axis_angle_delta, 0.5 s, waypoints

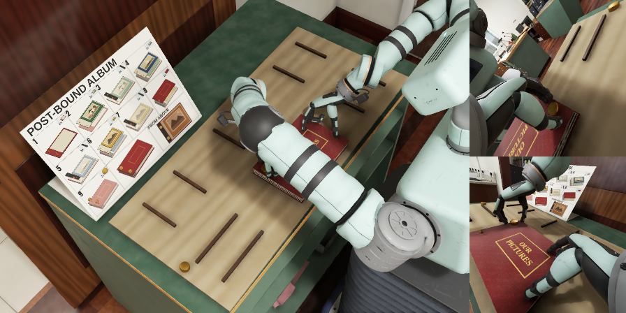R 413 -84 48, -19 54 -82, 94 34 1, 52, tips 13 -9 104, 13 77 106, 6 36 62. L 458 93 54, -2 2 -100, 91 -42 -3, 37, tips 13 -14 104, 20 -64 105, 5 -64 105. Base. Camera -5 711 1226, 38 -42 -82, -80 -60 -6

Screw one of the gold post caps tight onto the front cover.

right position: 0.0 0.1 -0.4; rotation: -0.67 0.73 0.13 0.9; gripper: 5.1; thumb: 0.0 0.1 0.0; index: -0.1 -0.2 0.1; middle: 0.0 0.0 0.0
left position: 0.0 0.0 -0.4; rotation: -0.39 -0.11 -0.91 0.8; gripper: 3.7; thumb: 0.0 0.0 0.0; index: 0.0 0.1 0.0; middle: 0.0 0.0 0.0
base: 0.0 0.0 -0.1
